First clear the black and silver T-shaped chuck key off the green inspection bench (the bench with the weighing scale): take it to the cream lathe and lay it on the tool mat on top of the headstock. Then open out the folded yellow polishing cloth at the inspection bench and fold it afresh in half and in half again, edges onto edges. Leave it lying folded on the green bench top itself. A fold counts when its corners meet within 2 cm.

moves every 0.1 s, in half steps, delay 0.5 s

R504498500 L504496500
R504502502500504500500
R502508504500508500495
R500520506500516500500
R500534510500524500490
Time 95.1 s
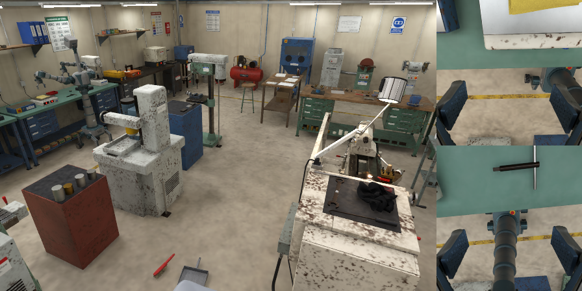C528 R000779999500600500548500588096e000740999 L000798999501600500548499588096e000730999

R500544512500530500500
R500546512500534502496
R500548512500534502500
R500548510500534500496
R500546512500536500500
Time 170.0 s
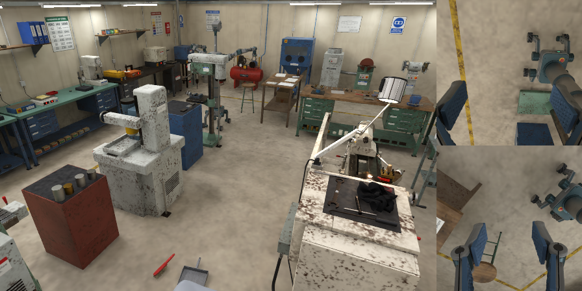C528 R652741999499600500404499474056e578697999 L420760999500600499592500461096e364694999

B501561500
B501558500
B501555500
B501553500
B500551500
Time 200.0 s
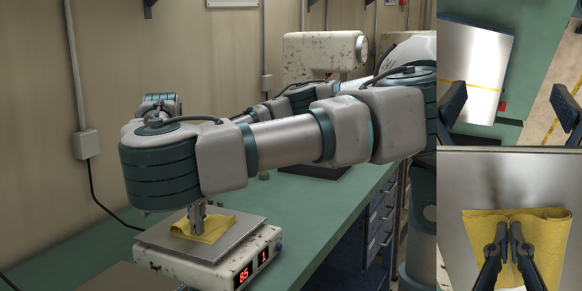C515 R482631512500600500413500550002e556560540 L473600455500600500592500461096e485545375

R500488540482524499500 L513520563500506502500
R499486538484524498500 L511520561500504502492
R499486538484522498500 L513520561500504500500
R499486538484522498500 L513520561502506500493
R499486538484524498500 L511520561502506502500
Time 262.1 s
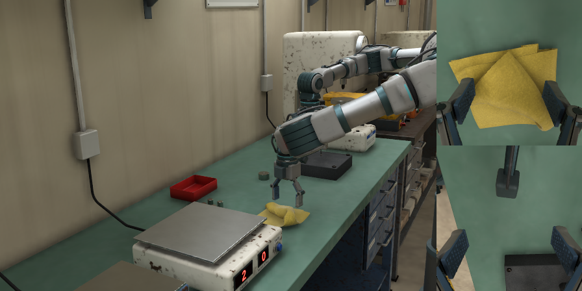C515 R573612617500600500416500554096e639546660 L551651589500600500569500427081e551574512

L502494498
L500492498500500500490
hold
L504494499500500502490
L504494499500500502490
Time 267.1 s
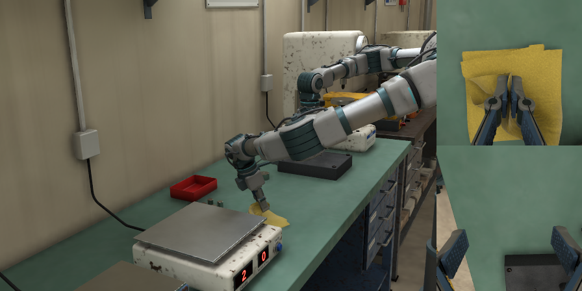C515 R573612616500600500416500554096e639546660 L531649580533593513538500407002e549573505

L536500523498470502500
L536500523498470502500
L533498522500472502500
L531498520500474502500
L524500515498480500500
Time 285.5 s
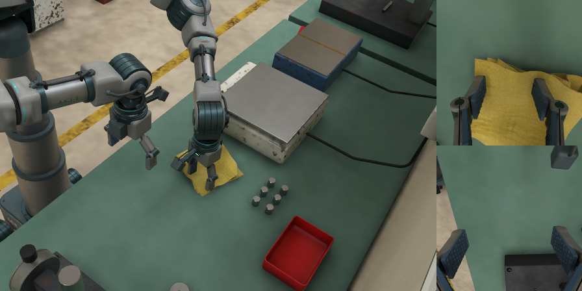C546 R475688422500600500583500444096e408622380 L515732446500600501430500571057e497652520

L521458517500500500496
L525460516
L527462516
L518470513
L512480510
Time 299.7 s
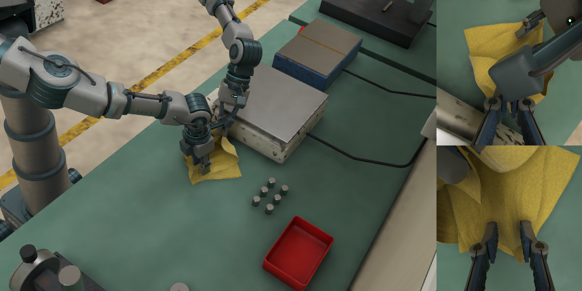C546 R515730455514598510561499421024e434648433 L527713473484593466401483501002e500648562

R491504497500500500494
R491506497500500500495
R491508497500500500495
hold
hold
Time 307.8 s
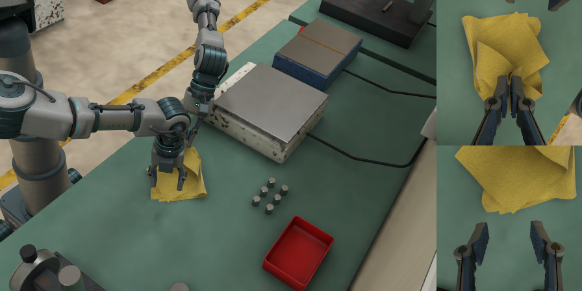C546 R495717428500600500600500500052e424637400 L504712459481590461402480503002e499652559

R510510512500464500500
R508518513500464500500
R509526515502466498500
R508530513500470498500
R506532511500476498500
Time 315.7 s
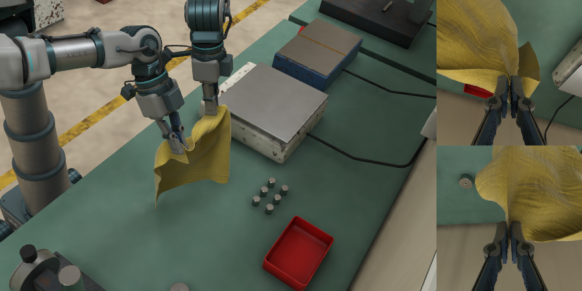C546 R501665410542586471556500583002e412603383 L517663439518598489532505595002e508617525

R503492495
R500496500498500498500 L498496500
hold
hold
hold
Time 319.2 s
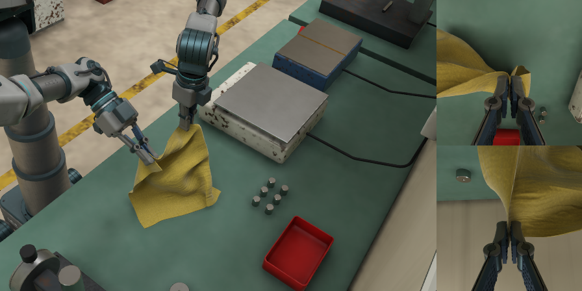C546 R482689422569555454556500583002e412626384 L500691452496600503556500583002e507632531

R456548528497500494500 L456554530497500496500
R458548527497500496500e486564523 L454556528495502495500
R460548527497500496500e466578518 L456554528495502495500
R458548525497500494500e454584516 L456554528497500494500
R459546523497500494500e450578516 L458552527497500494500
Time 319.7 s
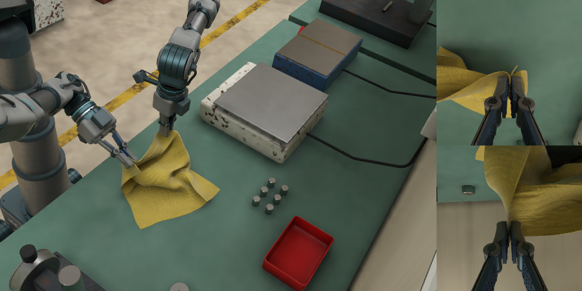C546 R470704430573547451556500583002e414641390 L488705461493600505556500583002e505640537

R465540520e454564516 L463546522497500494500
R472532517500500498500e460550513 L472540517497500496500
R482522511e469536509 L482532511
R487516506e477524506 L489526508
R492510503e480516503 L493518505
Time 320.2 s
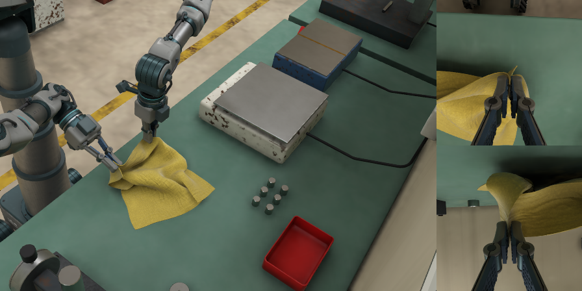C546 R459717437575542449556500583002e405661396 L477721468497600502557500582002e502648541

R494506501e484512503 L494510503
Re490508500
L498500500
hold
hold
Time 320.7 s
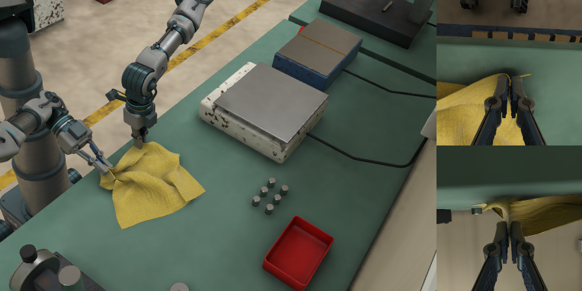C546 R454725441575541449556500583002e397671398 L472731472499600500557500582002e500653543

hold
R493498495500500500514 L503500506500500500510
R488498490500500498531e480504491 L506498511500500500521
R480496491e472508490 L506498513
R473496496500500500537e470510493 L506500511500500498523
R473494498e472510492 L506500511
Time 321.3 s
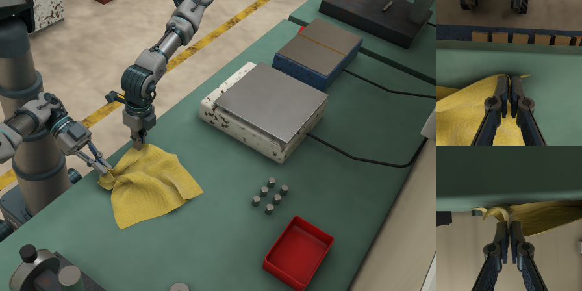C546 R453726441576541449556500583002e396672398 L471732472499600500557500582002e500653543

R473496498500500500510e473510494 L506500513500500500515
R476496500e473512496 L506500513
R476494504e475512498 L506502511500500500513
R477494508e478514504 L506502511
R479494510e479512506 L506500509
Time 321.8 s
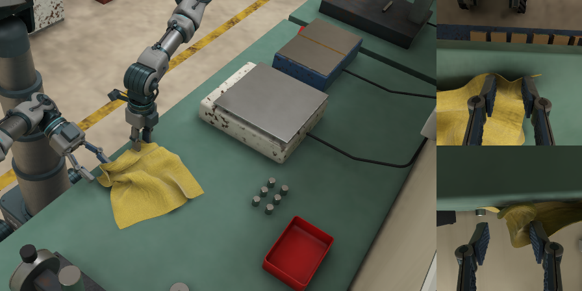C546 R448725440576541449556500583051e390674396 L473732475500600500557500582035e500652546

R482492511e479512506 L503490506
R484484511502500502500e480510503 L500476502
R480476514505500505500e474510500 L500456500500498500500
R474468514507502507500e466512502 L500440500
R475464508512504508500e459510499 L504438501500492500500
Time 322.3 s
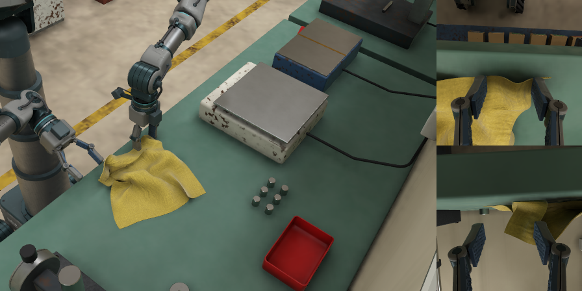C546 R443725441576541449556500583060e384676396 L475733478500600500557500582056e501652548

R484462499518508509496e461506494 L511444504500484500500
R493462485524512510500e473496486 L517454505500478500497
R502462477528516511496e486488480 L523460506500474500500
R506460475528516511500 L525462506502470500500
R504460475528516511500 L525462506502470500500
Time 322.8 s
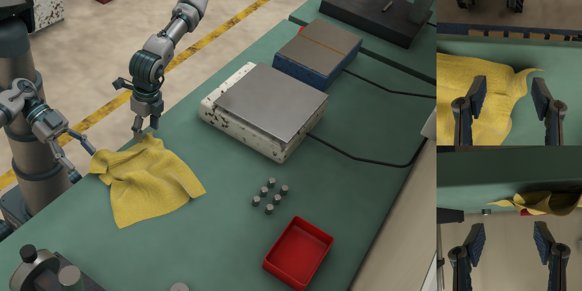C546 R437719444572548451557498582060e375680396 L476721478500600500554500584056e503646551

R504460475530518511500 L525462506500470500500
R504460475530518511497 L526462508500470500500
R504462475528518510500 L525464506500470500497
R506464475528520510500 L523466504500470500500
R510470472524522510500 L523470502500470500500
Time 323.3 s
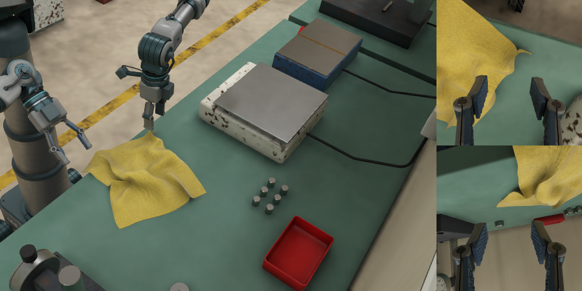C546 R438709439560567457569485571054e370677392 L482711479500600500532500595053e504641555

R513476471522526509500 L522476500500470500500
R517482469519530507500 L524480500502470500500
R519484466517532507500 L522480500502470500500
R519484466515532508500 L522478498500470500500
R519484468515532508500 L522480498500470498500
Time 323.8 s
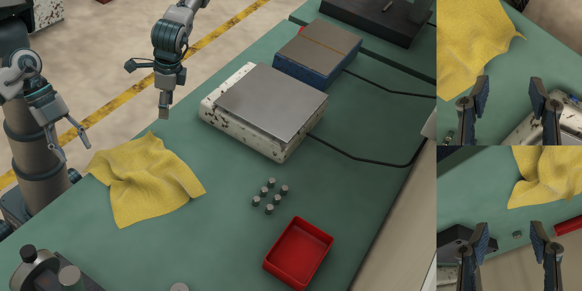C546 R439700432547582466581476554051e369674388 L489703481500600500507500600050e505638558

R519484468515530508500e524486496 L522480498500470498500
R519484466515530508500e526474484 L522480500500470500500
R519482466515532508500e525470480 L522480498500470500500
R519484468517532507500e523470482 L522480498500470500500
R519484468517532507500e521468480 L522480498500470500500
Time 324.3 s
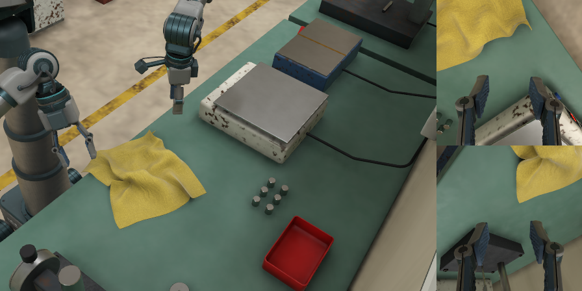C546 R445696424532590470594475525051e373673388 L496698480499600500479499598050e505636560

R517484467517532507500e519468481 L522480498500470500500
R517482469515530508500e519468481 L520480499500472500500
R519482468515530508500e519466483 L522480498500472498500
R519482468517532507500e517466483 L522480498500470498500
R519482468517532505500e513466484 L522480498500470500500
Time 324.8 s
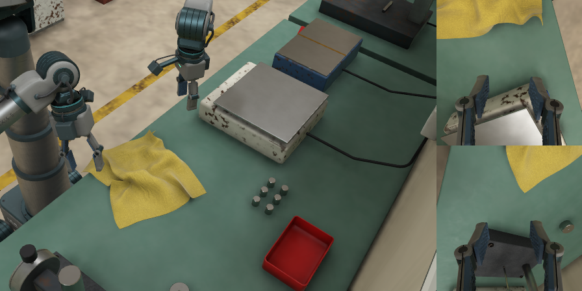C546 R451692414516596479598482489051e380666384 L503693480499600500450499586050e505634560

R517484469515530506500e513466484 L520480499500470500500
R515484471515528506500e514466486 L518482499500474500500
R511488480511520504500e511474490 L512486500500480500500
R508490487507512503500e509480494 L508488499500488500500
R501494494502506502500e506490497 L502492500500494498500
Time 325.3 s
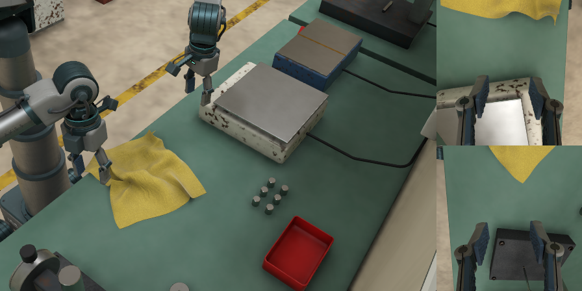C546 R457688406504600492591492459051e385657379 L510688480500600500428500569050e506632560

R498496498
hold
hold
R498506502500504500500 L500506490500502500500
R499516506500510500500e500498498 L507518479500506500500
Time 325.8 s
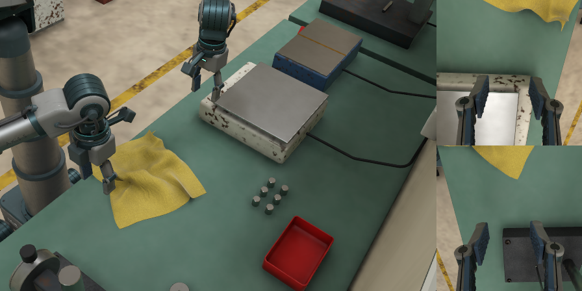C546 R460685400500600500583500444051e387651377 L514685479500600500418500557050e506631559

R498532511500518500500e497496496 L512534462502514500500
R498544514500524500500e498498498 L517546446500518500500
R497554517502528500500 L520554438500522500500
R497556519502528498500 L519558434500522500500
R497556521500528498500 L519558434500522498500
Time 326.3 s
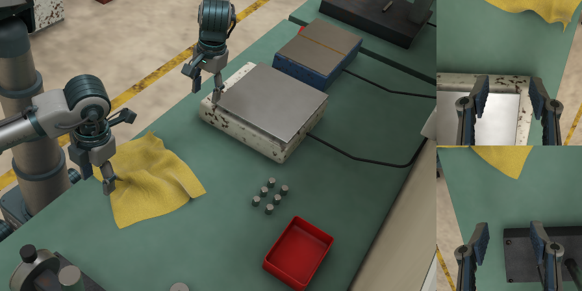C546 R460687401500600500581500441051e387651376 L514687477500600500419500558050e506632557

R497554519500528500500 L521556434498522498500
R497552519500528500500 L520556436498522498500
R499548518500526498500 L519554442500522498503
R498536514500520498500 L513538457500516498500
R497522509500512500500 L508522472498510498500
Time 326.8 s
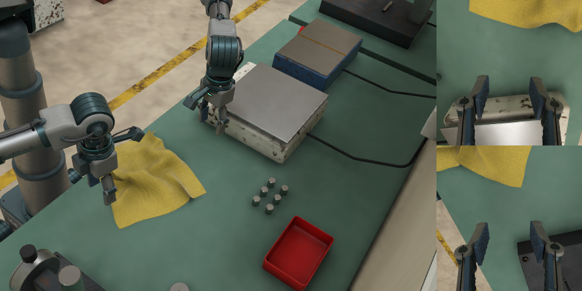C546 R460702406500600500564500423051e385655379 L520702461499600501431498573050e506639539

R499508504500506500500 L504510487
R499500504
hold
hold
hold
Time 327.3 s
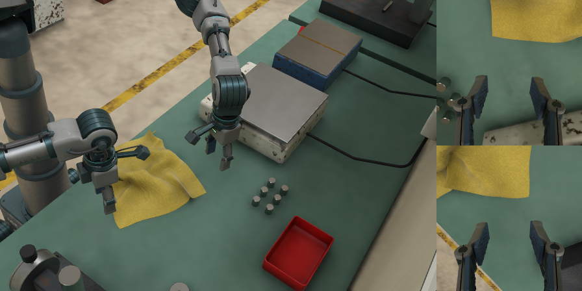C546 R460714409500600500547500412051e385662383 L525715448499600501444498583053e502643523

hold
L498496502
L499496504
hold
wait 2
R503506506 L486506500500502500500
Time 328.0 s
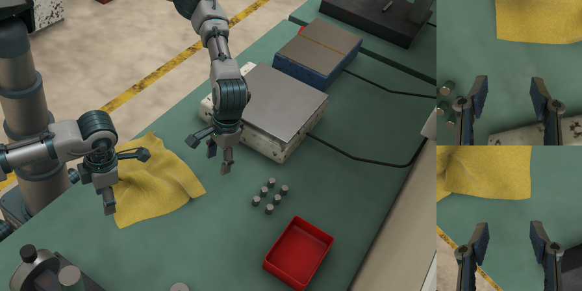C546 R460714409500600500546500411051e385662383 L525715447499600500444499583053e501644522

R508518511 L473516496
R515534520500498500500 L452534494500504498500
R521546527 L438546492500504498500e488522492
R521550527 L438550492
R518548523500498498500 L448546492500502500500
R511540514 L465540496
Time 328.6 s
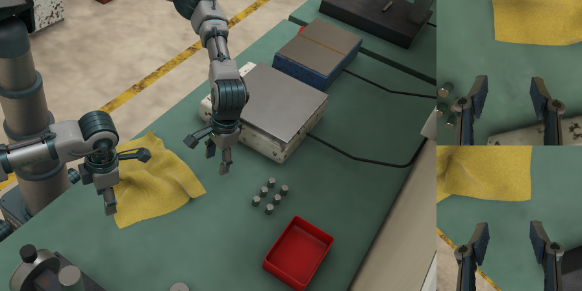C546 R461715410500600500546500411051e385662383 L524717447499600500445499583053e501644523

R503530508 L484530499498502500500
R500518502 L494518501
R498510502 L496510503
L498504502
hold
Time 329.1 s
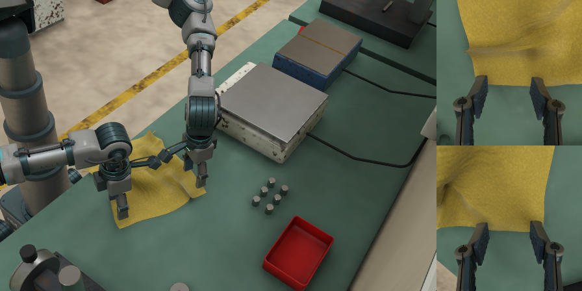C546 R466728416500600500548500412051e391667390 L510729445500600501447500585053e498650521

L500504500500500500497
L498504500500500500509
hold
hold
L498504502500500500497
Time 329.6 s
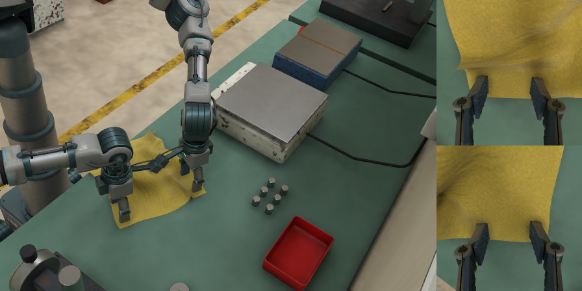C546 R467732416501600500548500412051e391669392 L509733445500600500448500585053e497653520

L498504502500500500509
hold
hold
hold
R498502500500500502497 L498502502500500500496
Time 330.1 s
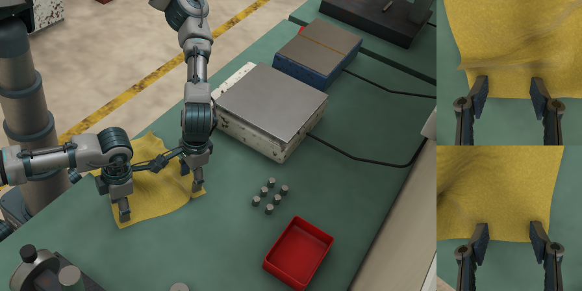C546 R467732416501600500548500412051e391669392 L509733445500600500448500585052e497653520

R498502500500500502494 L498502502500500500493
L500502502
R496502499500500500496 L501502504500498500497
R496502501
R498502500500500500497 L498502502498500500496
L500502502
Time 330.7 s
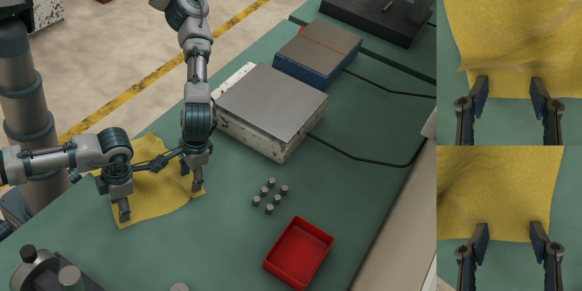C546 R467732416500600500548500412046e391669392 L509732444500600500448500585046e497653520

R496502499500500500496 L501502504500500500497
L500502502
R498502500500500502497 L498502500500500498496
L498502502
R498502498500500500494 L501502504500500500494
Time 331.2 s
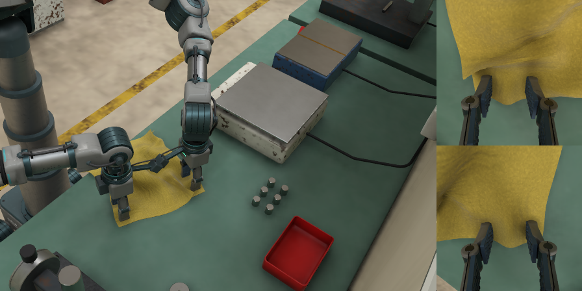C546 R467731416501600500548500412039e391669392 L509732445500600500448500585039e497653520

hold
R498502500500500500494 L498502502500498500494
hold
R496502501500502502490 L500502502500500500492
R496502501500502502490
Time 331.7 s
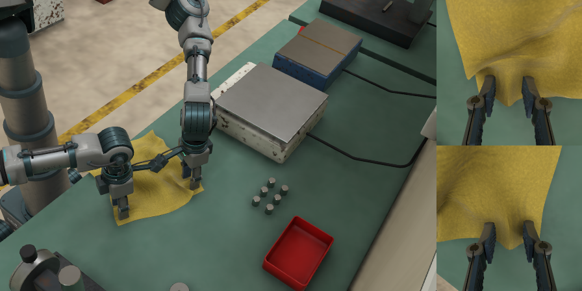C546 R467731416500600500548500412030e391669392 L509732445500600500448500585030e497653520

R498502500500500500493 L498502502500500500493
hold
R496500499 L501500504
R496502501500500500495 L499500504500500500495
R498502500 L498502502
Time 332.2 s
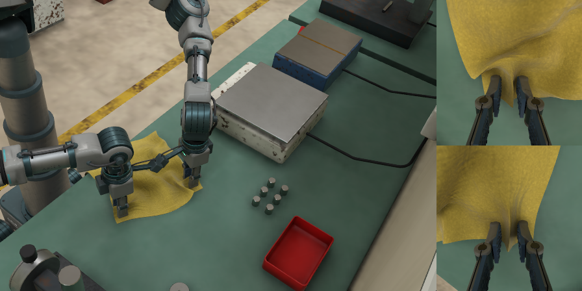C546 R467731416500600500548500412011e391669392 L509732445500600500448500585012e497653520

hold
hold
hold
hold
hold
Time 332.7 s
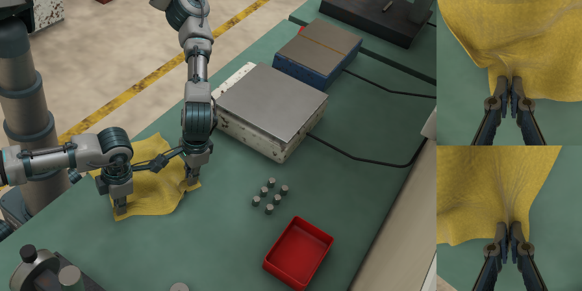C546 R467731416501600500548500412003e391669392 L509732445500600500448500585003e497653520

R498492500 L498492502
R498480500 L498480502
R496458501 L499458506
R493440505500498500500 L496440511500498500500
R488426510500492500500 L492426524500494500500
R482420515498488502500e507470479 L488418537500490500500
R477416518498486502500 L486414547500488500500
R475414520500482502500 L483412554500488502500e523458553
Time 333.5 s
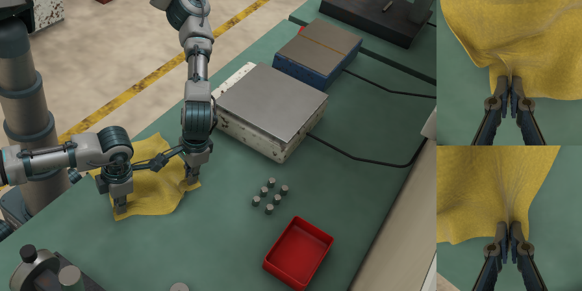C546 R467729416500600500548500412002e391668390 L509730445500600500448500585002e498651522

R475412522500482502500 L481412556502486502500
R473412521500482500500e514448473 L479414556502486502500
R469418521500482500500e514428463 L471420556502484502500
R465424522500482502500e512422463 L461424555502484502500
R461432521502482502500e508432472 L448432555502484502500
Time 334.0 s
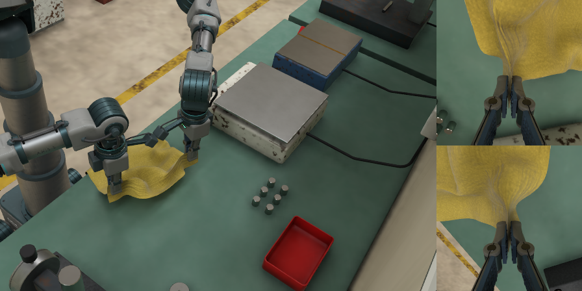C546 R464711419501600500555499416002e391662386 L507712452501600499442501582002e503645532

R457436521502480502500e502438475 L438436553500482502500
R453438522500482502500e500442478 L432440552500482502500
R453442522500482502500e501440482 L430442552502482502500
R449454525500484502500e500446486 L430454554502484502500
R448466529500486502500e496468488 L430468552502486502500
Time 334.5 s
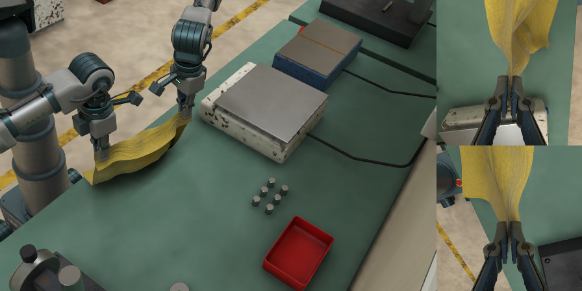C546 R456688425501600499569499428002e393644376 L499689468501600500431501572002e507634549

R443488534502490502500e495494497 L427490551502490502500
R440510539502492502500 L429510548502492502500
R449534533 L442534538
R466552524500498500500 L458552525500496500500
R487570508500498500500 L483570509500498500500
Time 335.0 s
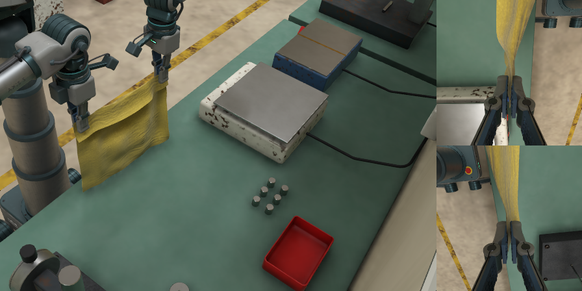C546 R445675431501600499579499438002e393632372 L483675480501600499422501562002e507630557

R509578492 L507578493
R527580479 L529578479
R542576471 L542574471
R551568465 L551568463
R557560462 L556560460
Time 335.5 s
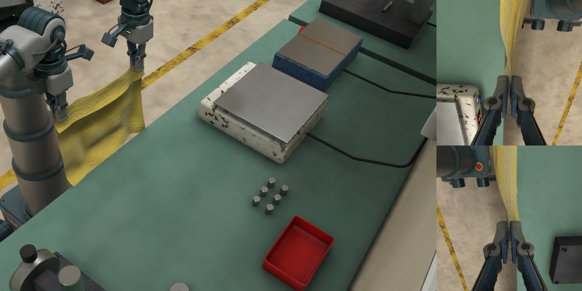C546 R432680439500600500582500443002e391636372 L468681492501600500418501557002e505634561

R562550457e506520513 L561550455
R567544452 L567542452
R571538450 L573536449
R573536451 L573536449
R575534451 L572534447
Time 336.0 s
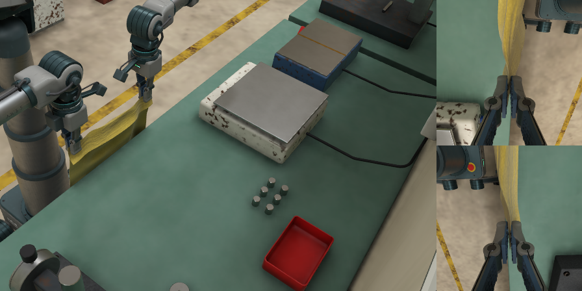C546 R442703433499600500583501443002e388646375 L477704485500600501418500557002e503644560

R575534451 L574534447
R573534449 L574532447e500506441
R573534449 L572532447e498504438
R569532454 L569530452
R562530459 L560530458
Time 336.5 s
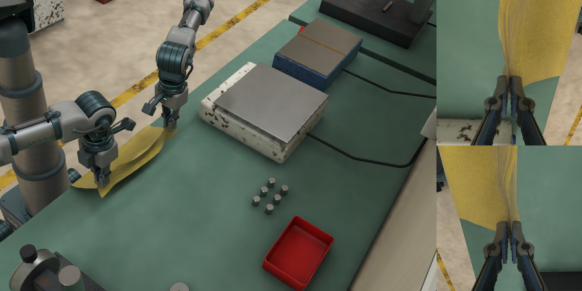C546 R458714421499600500583501444002e392649378 L494715474500600501418499557002e503646552

R546528470 L543528466
R529524481 L527524477
R515516491 L512516490
R506508497 L503510495
L500502498
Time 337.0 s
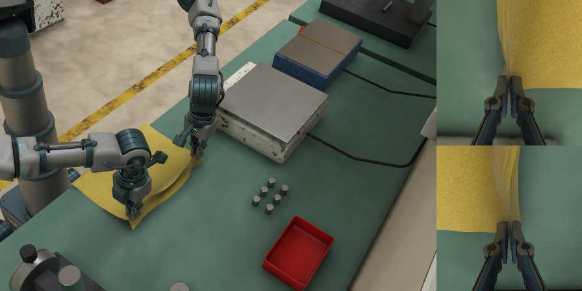C546 R480726407499600501583501444002e406651389 L515727459500600501418499557002e501650534

L498500500500500500500
hold
hold
R504500497500500500510 L503500495500500500510
R507500493500500500521 L509500492500500500521
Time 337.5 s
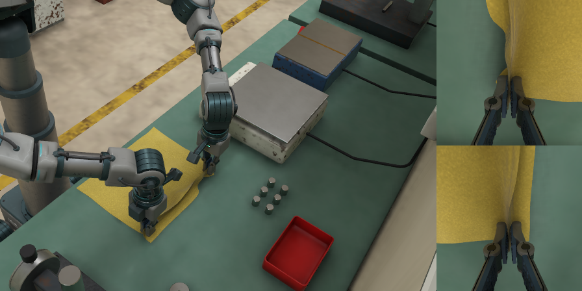C546 R485731403500600500583500444002e410653393 L521732455501600500418500557002e499651528

R511500492 L511500492
R509502492500500500516 L509500492500500500518
R509502492 L509500492
R509502492500500500515 L509500492500500500514
R509504494 L509502492
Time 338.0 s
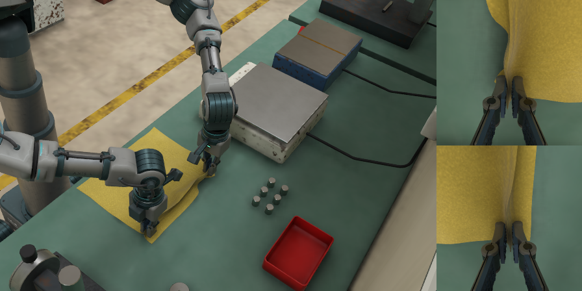C546 R486731402500600500583500444019e410653393 L522732454500600500418500557017e499651527

R509504494500500500512 L509502492500500500513
R507504493 L507502493
R507502495 L507500493
R504492497 L504490497
R500480498 L502478500
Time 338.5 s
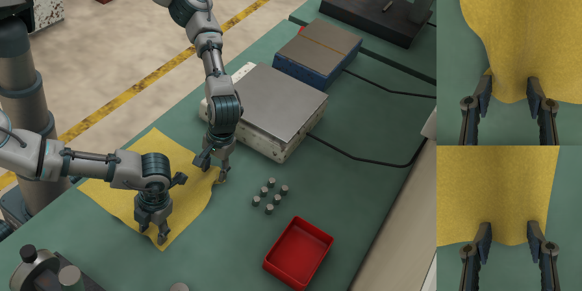C546 R489731400500600500583500444047e413652396 L525732453500600500418500557046e499651524

R498460500 L500458500
R496442503 L496442501
R488432502e493468471 L491432508
R480430501 L489430516
R464430500 L485428529e521466539
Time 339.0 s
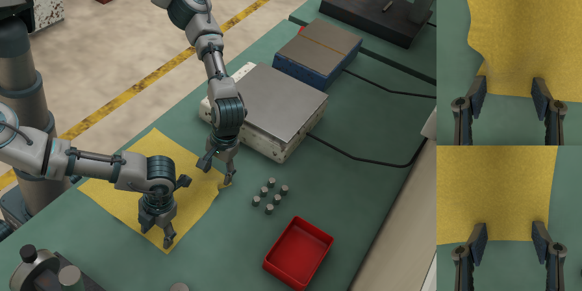C546 R491730399500600500583500444055e415651397 L527731451500600500418500557056e498651522

R448430503500500500497 L477428544500500500497
R438430502 L471426556
R432430503 L469426560500500502496
R430428504 L470428562
R432430503 L470430562
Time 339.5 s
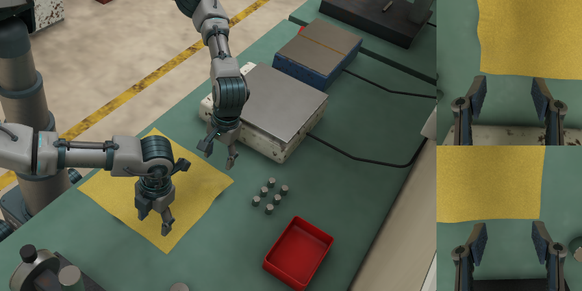C546 R488714399500600500583499444055e409644387 L525715454500600500418500557056e503644531

R436434503 L471432558
R440438502 L472436553
R452452502503500504497 L479452542
R468468501 L484466527
R484484501 L492484512502500500500
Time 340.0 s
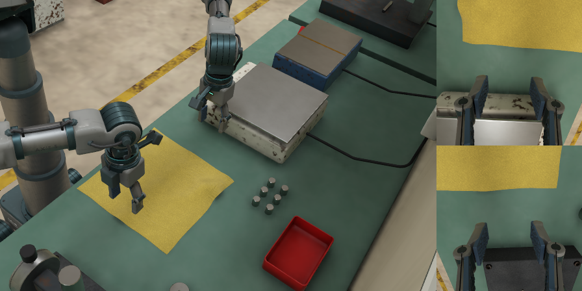C546 R472697400501600499583498444052e397639376 L519698468501600499418501557051e506637546

hold
R498498498500500500500 L498498500
R498498500e502496500 L498496500
Re506494501
hold
